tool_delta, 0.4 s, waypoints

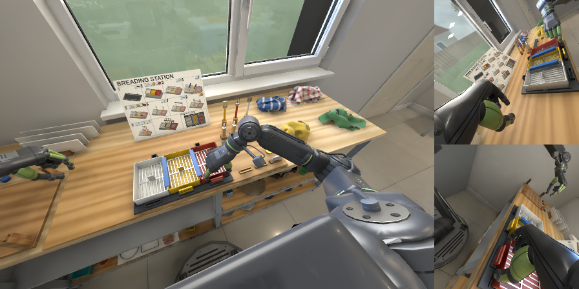R 3 489 275, 0 100 1, -94 0 -35, 44, tips 15 6 125, 15 87 126, 6 44 74, -10 41 65, -21 39 59. L -475 393 236, 15 97 21, -55 26 -80, 9, tips 15 -30 125, 16 -64 125, 6 -43 74, -10 -40 66, -21 -39 60. Base. Camera 1372, 0 75 66, 100 0 0

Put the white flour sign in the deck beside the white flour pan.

R495414466500500500499t500500500i500501500m500500499r500499501l501500500 L500500500500500500499i500500500m500500499r500500500l500500500 B500500500
